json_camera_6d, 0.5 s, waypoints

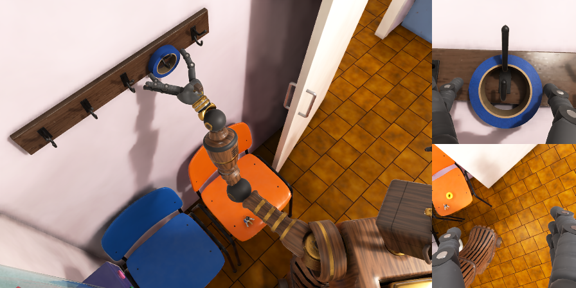R 928 0 1369, -24 12 96, 92 -28 27, 126, tips 0 -75 145, 23 74 147, 0 74 147, -23 74 147. L -153 -254 1081, -64 -75 -17, 68 -66 33, 120, tips 0 70 145, 23 -101 131, 0 -68 146, -23 -100 131. Camera 2423, -3 -45 -89
{"right": {"position": [0.928, 0.000, 1.369], "rotation": [-0.298, -0.953, 0.045, 0.923, -0.276, 0.267], "gripper": 0.126, "thumb": [0.000, -0.075, 0.145], "index": [0.023, 0.074, 0.147], "middle": [0.000, 0.074, 0.147], "ring": [-0.023, 0.074, 0.147]}, "left": {"position": [-0.153, -0.254, 1.081], "rotation": [0.362, -0.098, -0.927, 0.677, -0.656, 0.333], "gripper": 0.120, "thumb": [0.000, 0.070, 0.145], "index": [0.023, -0.101, 0.131], "middle": [0.000, -0.068, 0.146], "ring": [-0.023, -0.100, 0.131]}}

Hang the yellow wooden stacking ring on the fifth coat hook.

{"right": {"position": [0.928, 0.000, 1.369], "rotation": [-0.298, -0.954, 0.044, 0.923, -0.276, 0.267], "gripper": 0.126, "thumb": [0.000, -0.075, 0.145], "index": [0.023, 0.074, 0.147], "middle": [0.000, 0.074, 0.147], "ring": [-0.023, 0.074, 0.147]}, "left": {"position": [-0.111, -0.216, 1.069], "rotation": [0.362, -0.098, -0.927, 0.677, -0.656, 0.334], "gripper": 0.091, "thumb": [0.000, 0.055, 0.145], "index": [0.023, -0.102, 0.129], "middle": [0.000, -0.054, 0.147], "ring": [-0.023, -0.102, 0.129]}}
